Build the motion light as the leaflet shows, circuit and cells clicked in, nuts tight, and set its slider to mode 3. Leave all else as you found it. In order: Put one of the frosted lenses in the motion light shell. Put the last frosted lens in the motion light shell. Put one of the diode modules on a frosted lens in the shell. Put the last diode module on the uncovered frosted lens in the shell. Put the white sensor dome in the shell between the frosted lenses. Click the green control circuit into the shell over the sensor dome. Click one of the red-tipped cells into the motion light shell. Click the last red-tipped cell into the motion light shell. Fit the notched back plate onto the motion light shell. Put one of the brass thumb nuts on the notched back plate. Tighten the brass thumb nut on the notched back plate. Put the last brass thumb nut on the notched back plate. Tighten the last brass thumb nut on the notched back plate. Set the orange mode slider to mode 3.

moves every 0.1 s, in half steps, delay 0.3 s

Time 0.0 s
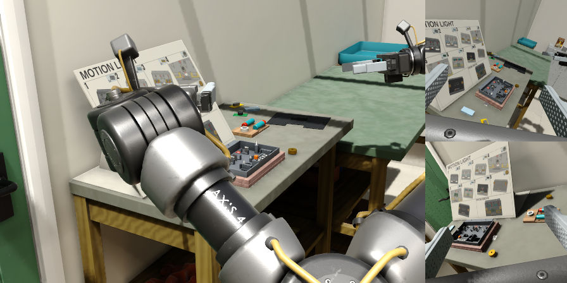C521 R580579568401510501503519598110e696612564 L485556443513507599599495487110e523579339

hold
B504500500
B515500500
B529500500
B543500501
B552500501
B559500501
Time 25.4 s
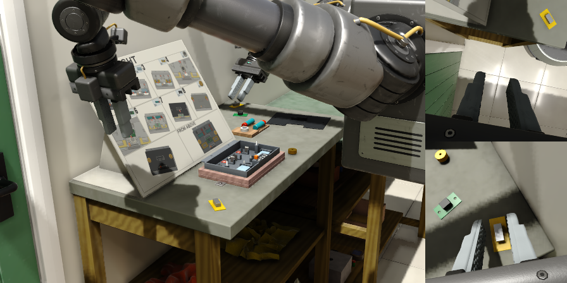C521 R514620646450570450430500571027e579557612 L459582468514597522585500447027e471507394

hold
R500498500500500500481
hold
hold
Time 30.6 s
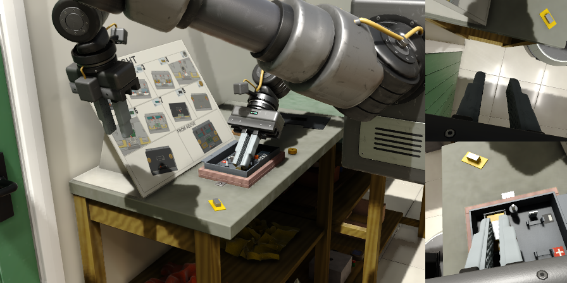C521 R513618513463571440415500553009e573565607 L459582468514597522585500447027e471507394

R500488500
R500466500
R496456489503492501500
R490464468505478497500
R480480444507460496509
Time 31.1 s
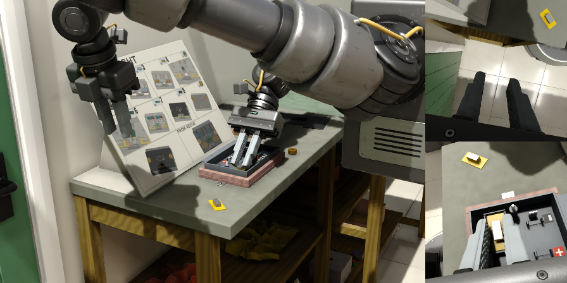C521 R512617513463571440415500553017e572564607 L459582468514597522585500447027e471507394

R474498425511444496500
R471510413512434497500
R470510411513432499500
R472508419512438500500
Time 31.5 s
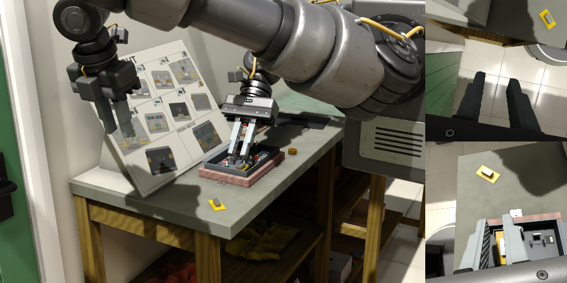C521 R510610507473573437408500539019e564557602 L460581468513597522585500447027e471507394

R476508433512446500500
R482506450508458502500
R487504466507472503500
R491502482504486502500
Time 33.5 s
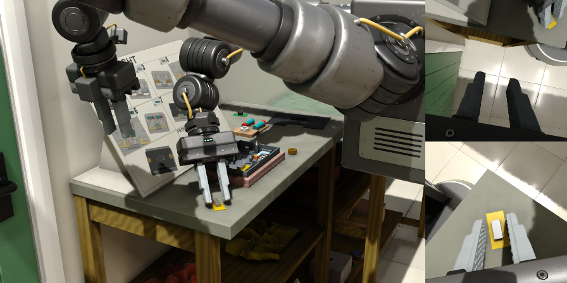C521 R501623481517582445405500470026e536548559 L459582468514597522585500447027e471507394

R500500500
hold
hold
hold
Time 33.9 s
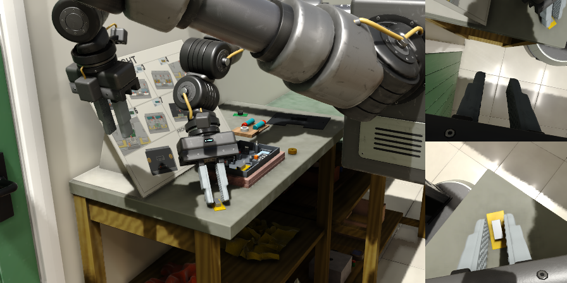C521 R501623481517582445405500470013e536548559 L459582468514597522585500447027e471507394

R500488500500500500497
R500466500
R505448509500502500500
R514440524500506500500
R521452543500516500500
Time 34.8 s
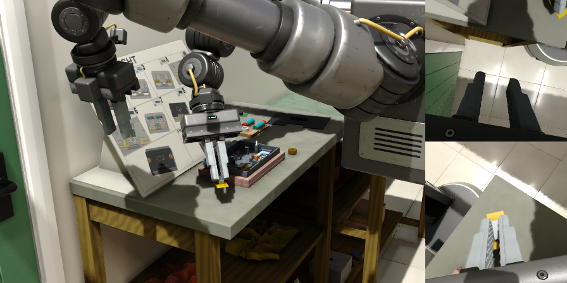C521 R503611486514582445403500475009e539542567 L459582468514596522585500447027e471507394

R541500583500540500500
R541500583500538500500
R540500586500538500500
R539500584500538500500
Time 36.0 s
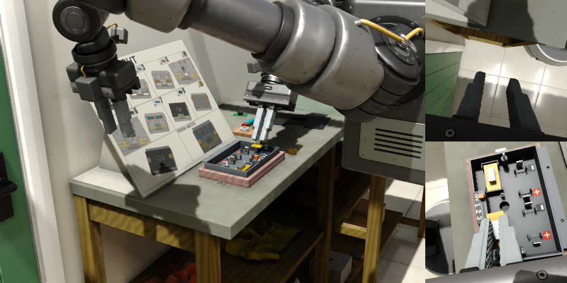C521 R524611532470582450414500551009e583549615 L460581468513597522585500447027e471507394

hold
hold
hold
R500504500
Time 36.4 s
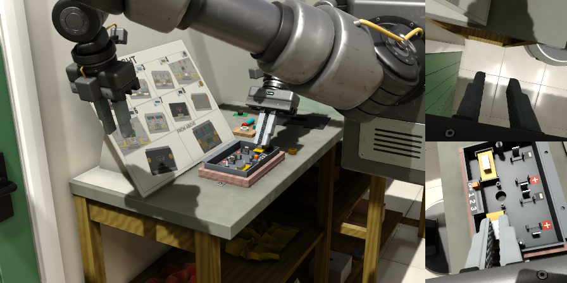C521 R525615534470582451415500552009e584551616 L459582468514597522585500447027e471507394

R500508500
R500510500
R500510500
R500512500
R500512500
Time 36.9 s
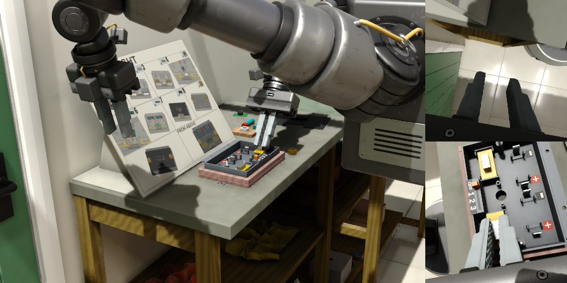C521 R525616534471582451415500552009e584552616 L459582468514597522585500447027e471507394

hold
hold
R500502500500500500508
hold
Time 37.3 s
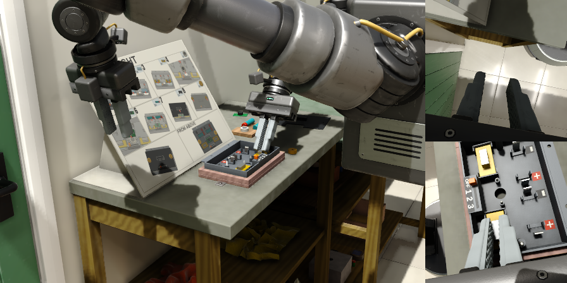C521 R525618534471582451415500552009e584554615 L459582468514597522585500447027e471507394

hold
hold
R500496500
R500478500
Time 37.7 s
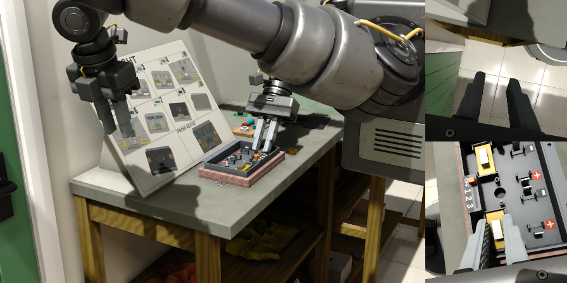C521 R525618534470582451415500552017e584554615 L459582468514597522585500447027e471507394

R499462503
R496458521503504498500
R495468545509506495519
R489482574514510492500
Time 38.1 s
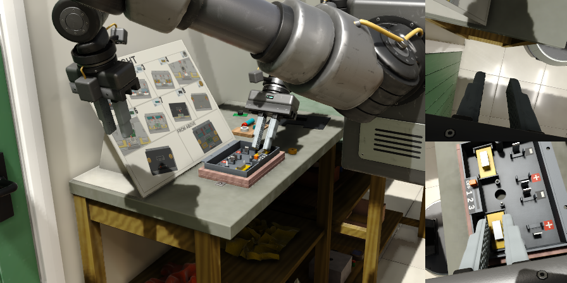C521 R525616534470582451415500552017e584553615 L459582468514597522585500447027e471507394

R485498595517514490500
R485506607518516487500
R484506610518516487500e511466503
R485506607518514487500
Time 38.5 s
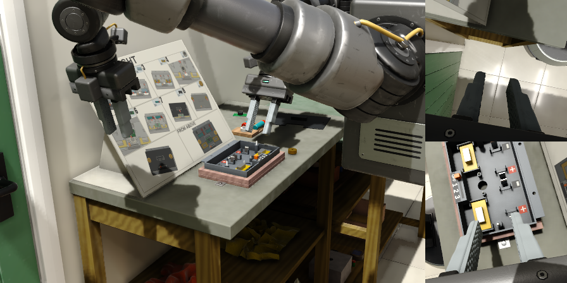C521 R523610545471586458418500557036e587545617 L459582468513597522585500447027e471507394

R486506602517514485500
R488506589515512486500
R489502574513510490500
R493502551508508493500
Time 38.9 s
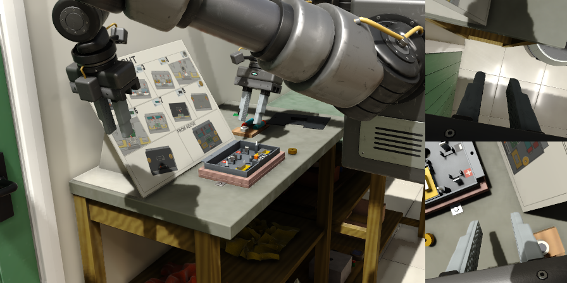C521 R521611565475592471423500564036e589539618 L459581468513597522585500447027e471507394

R495502531507506496500
R499500514
hold
R500500500500500500500
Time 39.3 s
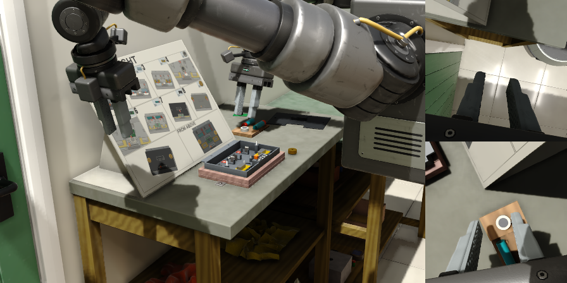C521 R518612581481596480429501570036e588536617 L459582468514597522585500447027e471507394

R500500500
R500502500
R500516500
R500530500
R501536502
R501532502
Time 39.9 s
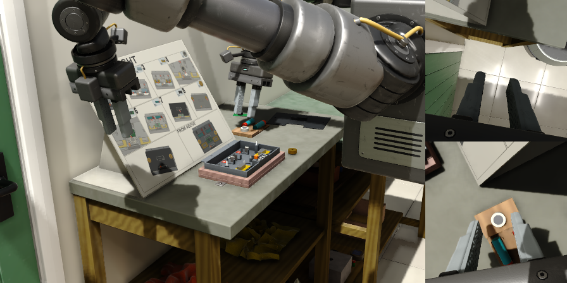C521 R518612583482597482429500571036e587536616 L459582468514597522585500447027e471507394

R500526500
R500520500
R500512500
hold
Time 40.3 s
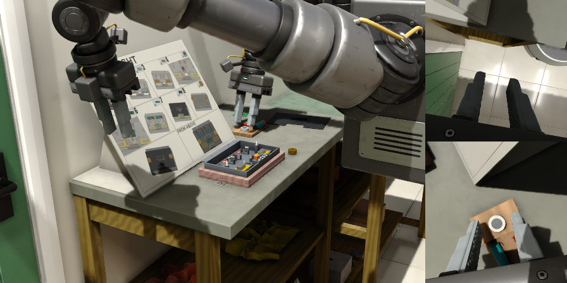C521 R518619583482597482429500571036e587540617 L459582468514597522585500447027e471507394

hold
R500500500500500500482
hold
hold
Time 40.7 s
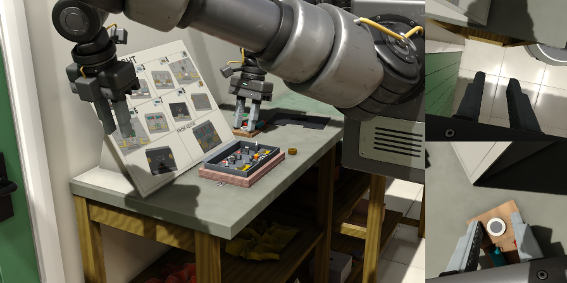C521 R518622583482597482429500571036e587542617 L459582468514597522585500447027e471507394

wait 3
R500496500500500500497
R500478500
R500458496
R499444479500498500500
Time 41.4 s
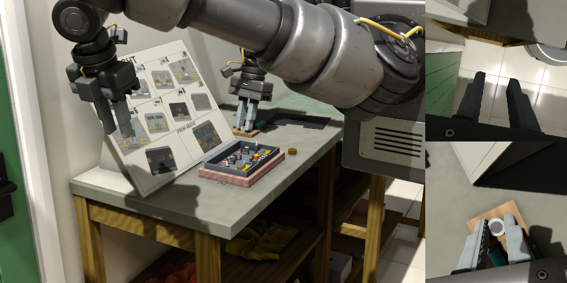C521 R518622583482597482429500571020e587542617 L459582468514597522585500447027e471507394

R500444458500494500500
R499462428500492500500
R498486403500488500500
R498498392499486498500e446488469
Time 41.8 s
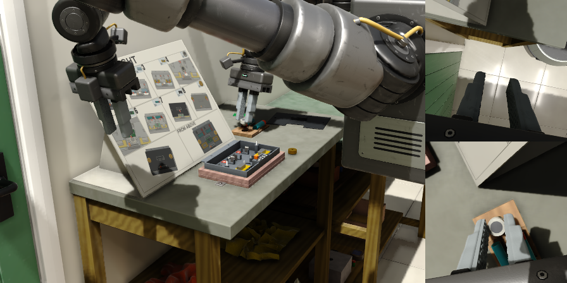C521 R518616582481597482430500571020e587538616 L459582468514597522585500447027e471507394

R498500392499486498500e440492462
R500500391500488500500e438496458
R500500391500488500500
R498500392498486501500
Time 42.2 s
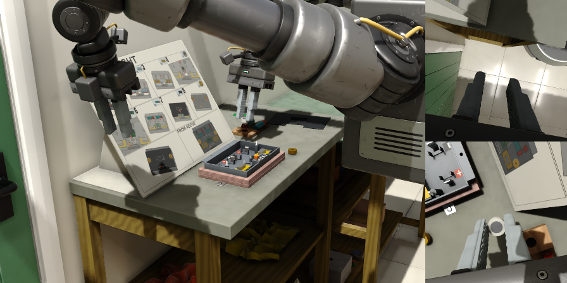C521 R518610563483597480424500565020e579534612 L459582468514597522585500447027e471507394

R498502396498486501500
R499508412500490500500
R499518433500492500500
R501526462
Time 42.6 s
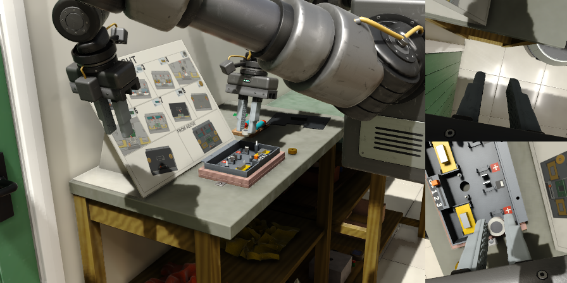C521 R517610541485597479418500557020e565533602 L459582468513597522585500447027e471507394

R501530486
R502522499
R501512502
hold
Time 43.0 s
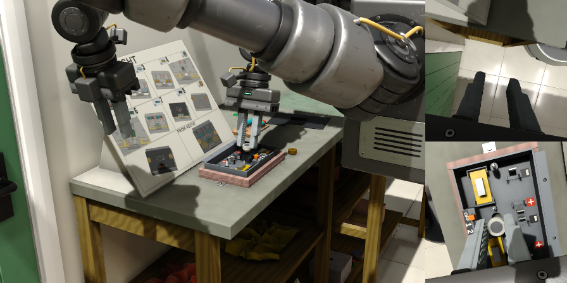C521 R517613526486597478415500552020e556536593 L459582468514597522585500447027e471507394

hold
hold
hold
R498504501
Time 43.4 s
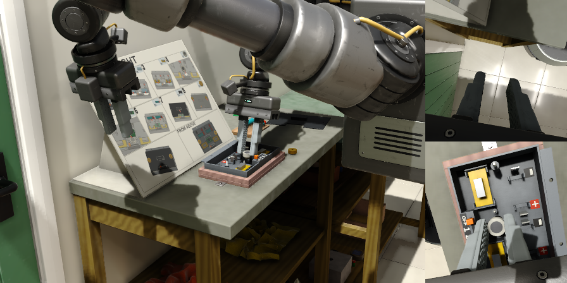C521 R517616526486597478415500552020e555538593 L459582468514597522585500447027e471507394

R498506501
R500510500
R500512500
R500514500
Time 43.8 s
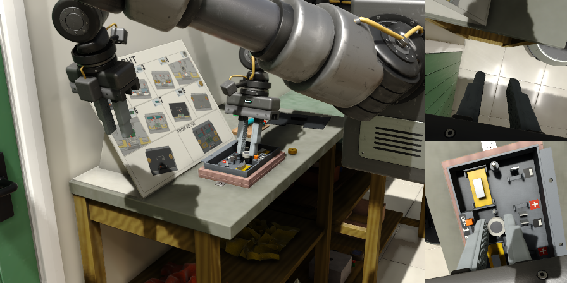C521 R517617526486597478415500552020e555539593 L459582468514597522585500447027e471507394

R500514500
R500514500
R500512500
R500508500
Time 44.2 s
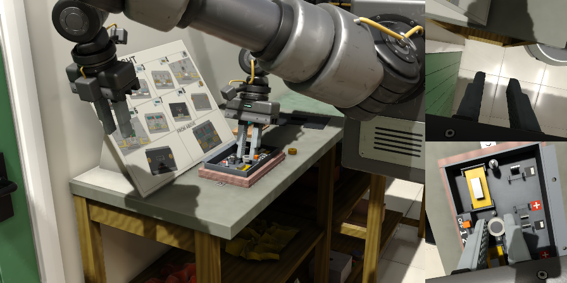C521 R517619526486597478415500552020e555540593 L459582468514597522585500447027e471507394

hold
hold
R500500500500500500505
hold
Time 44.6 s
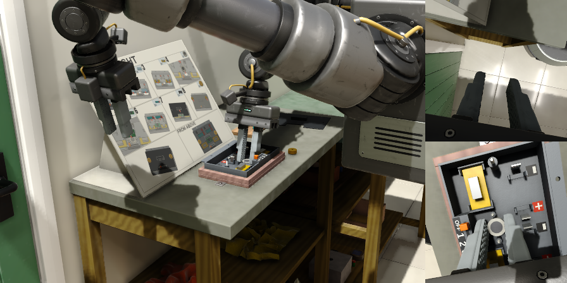C521 R517621526486597478415500552020e555542593 L459582468513597522585500447027e471507394

hold
hold
R502488499
R503470501
R500456507500502500500
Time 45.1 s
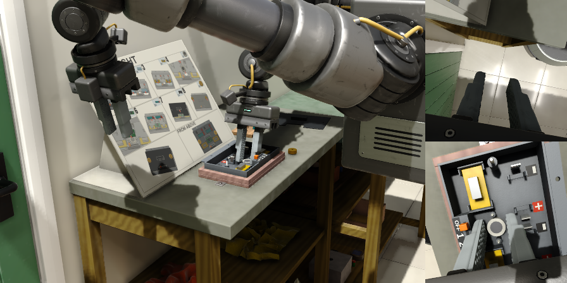C521 R517621526486597478415500552025e555542593 L459582468514597522585500447027e471507394

R500454519500506500500
R500464542502514499503
R501484572503526498500
R499498592502534496500e547490544
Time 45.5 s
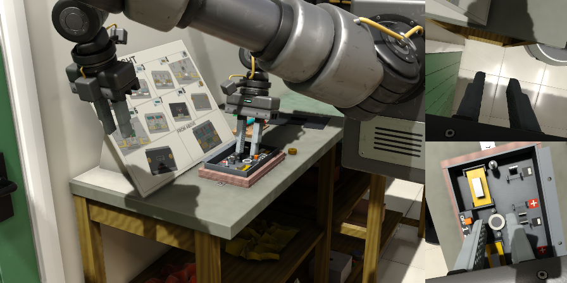C521 R517615527486597478415500553025e556539594 L459582468514597522585500447027e471507394

R501504602502536496500e556478546
R499504603503536498500e555472541
R499502603503536498500e553482538
R499502603502538496500
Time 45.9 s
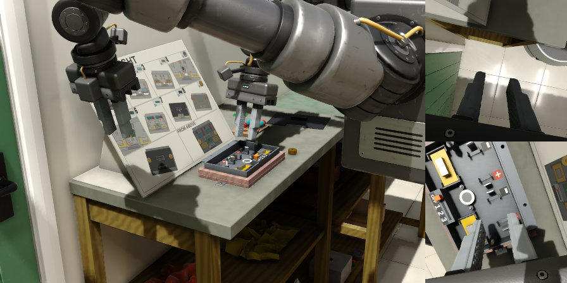C521 R517612539484597482425500566028e563535600 L459582468514597522585500447027e471507394

R501504602502538496500
R501504602502538496500
R501504602502536496500
R501504602502536496500
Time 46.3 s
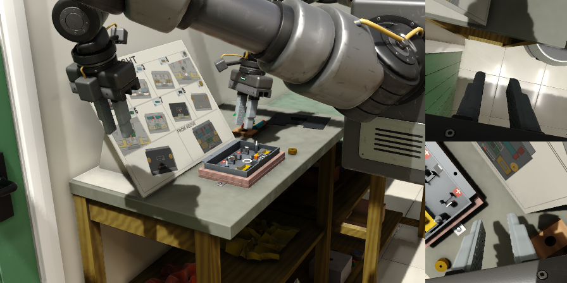C521 R517613564482598489448500585028e574531608 L459581468513597522585500447027e471507394

R501504602503536498500
R502504601501538497500e526494512
R502504601501538497500e520480507
R501502602502536496500
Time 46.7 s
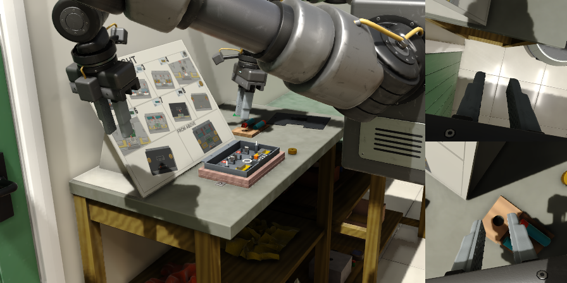C521 R517613585483598494473501596028e582532613 L459582468513597522585500447027e471507394

R500500600502536496500
R501502591501534497500
R502502578501528497500
R501502560501522497500
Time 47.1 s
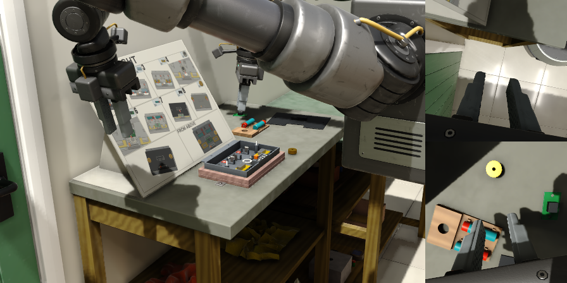C521 R517614607484599499499500600028e586530615 L459582468513597522585500447027e471507394

R500500539502514499500
R499500522500508500500
R501500509
hold
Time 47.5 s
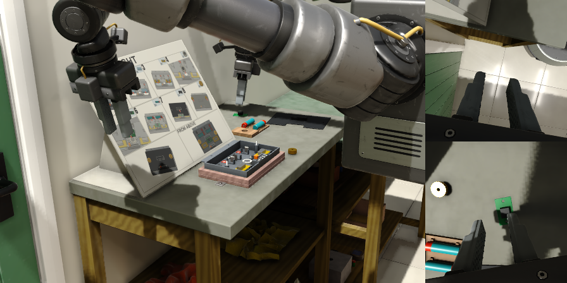C521 R517615622486599502518500598028e586531615 L459582468513597522585500447027e471507394

hold
hold
R500516500
R498530501
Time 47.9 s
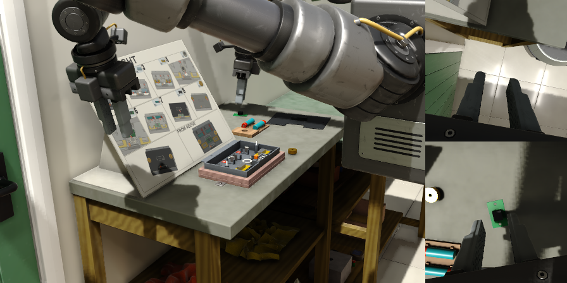C521 R517615624486599502520501598028e586532615 L459582468514597522585500447027e471507394

R498536501
R500532500
R501528502
R501520502
R500512500
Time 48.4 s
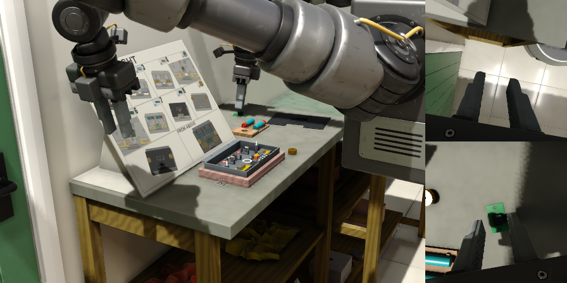C521 R517619624486599502520501598028e585535615 L459582468513597522585500447027e471507394

hold
hold
R502498499502500499472
hold
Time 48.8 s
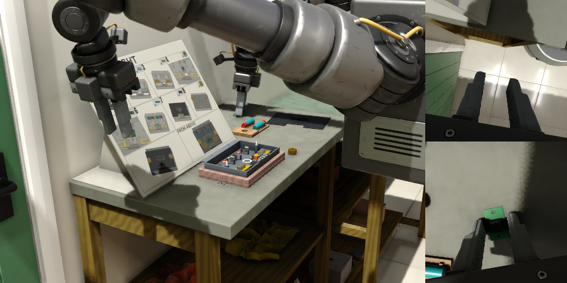C521 R517624624486599502520501598028e585538615 L459582468513597522585500447027e471507394

R500500500500500500500
hold
hold
hold
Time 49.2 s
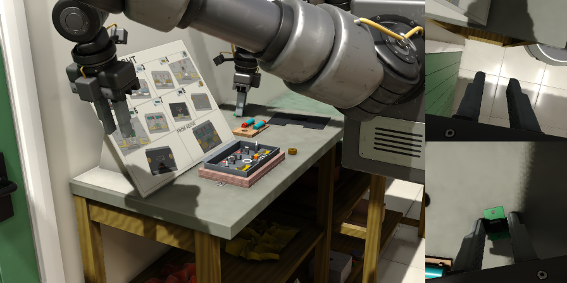C521 R517624624487599503520500598024e584537615 L459582468514597522585500447027e471507394

R500496500
R500480500
R501458497
R500444481500498500500
R500442461500494500500
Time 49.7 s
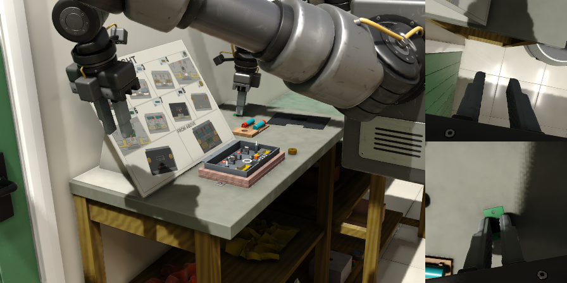C521 R517624624487599503520500598011e584537615 L459582468514597522585500447027e471507394

R500460442500482500500
R500482430500468500500e500478496
R500498414500462500500
R499500401500462500500
